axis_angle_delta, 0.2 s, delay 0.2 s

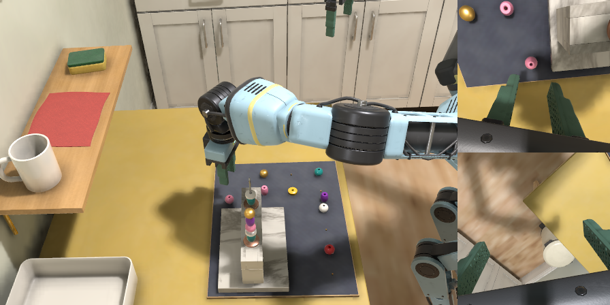R 499 -3 297, 0 0 -100, 0 100 0, 110. L 584 448 116, 1 0 -100, -16 99 0, 34. Camera 110 1140 974, 41 -60 -69, -86 -50 -7

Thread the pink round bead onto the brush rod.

right position: 0.0 0.0 0.0
left position: 0.5 -0.2 -5.5; rotation: -0.38 -0.65 0.66 0.9
